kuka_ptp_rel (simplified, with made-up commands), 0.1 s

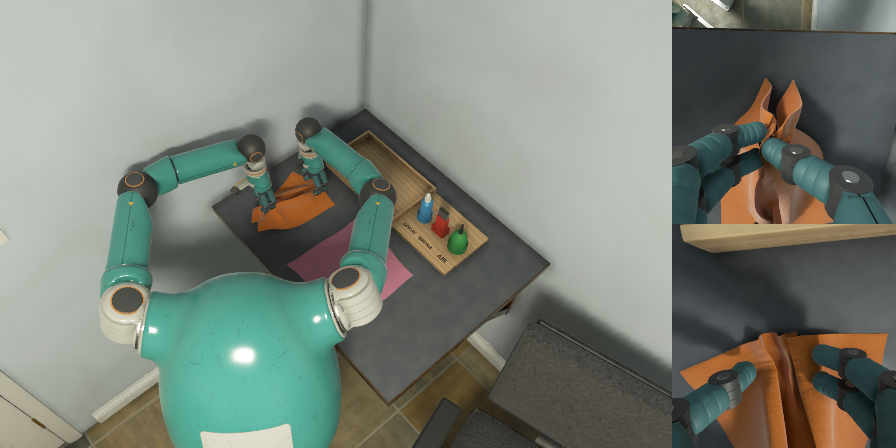R joints 88 39 -60 60 -104 88 5, 620 -170 31, 0 0 -100, -84 -54 0, 42, tips 0 -30 146, 12 29 147, -12 29 147. L joints 105 29 -79 76 -90 84 103, 522 -22 90, 0 0 -100, 83 55 0, 0, tips 0 -7 141, 12 -21 145, -12 -21 146. Torso joints 434. Base. Camera -540 -170 1550, 55 -3 -83, -8 -100 -2

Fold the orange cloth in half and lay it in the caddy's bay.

R: GRIP(42.2)
L: PTP_REL {A1 0.02, A2 0.07, A3 0.02, A4 0.10, A5 0.02, A6 0.03, A7 0.03}
L: GRIP(0.4)
